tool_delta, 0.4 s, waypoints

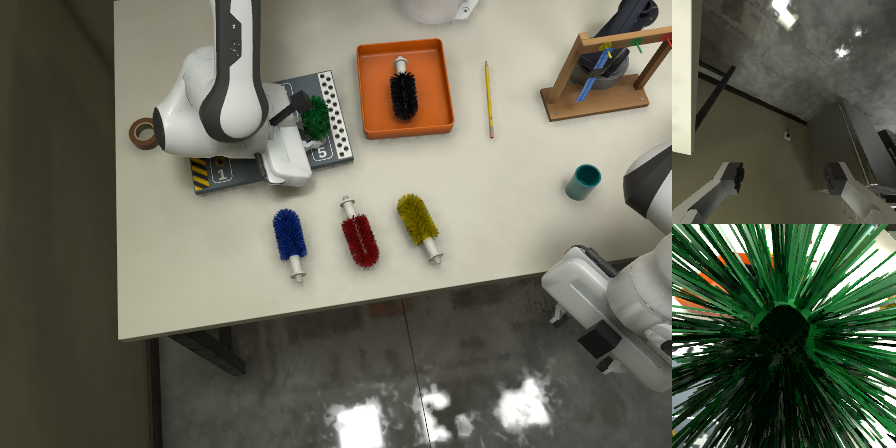R -99 963 556, 81 54 24, 29 0 -96, 17. L 294 843 151, -34 91 -24, 66 5 -75, 70. Camera 1013, -5 93 37, 100 6 0

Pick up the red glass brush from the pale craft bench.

R501493501452500531496 L500500500500500500500
